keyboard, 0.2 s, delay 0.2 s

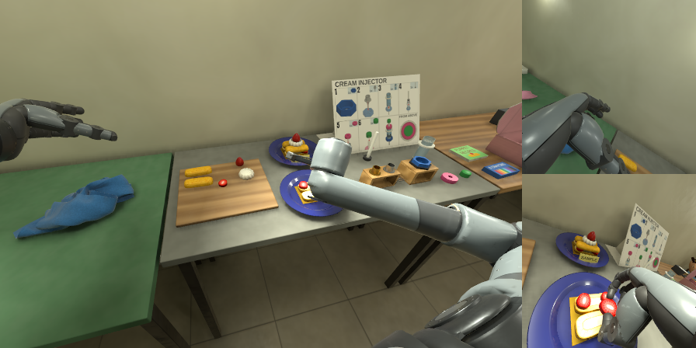R 176 435 495, -4 99 13, 47 -9 88, 12, tips 17 25 107, 26 65 109, 6 44 73, -13 41 65. L -309 171 351, 45 52 73, 83 5 -55, 96, tips 17 13 122, 29 -106 123, 6 -107 125, -18 -107 121. Base. Head -23 39. Camera 503, 0 63 78, 100 0 0

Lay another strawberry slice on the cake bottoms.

R> d11 f4 k2 e2 l1 x1
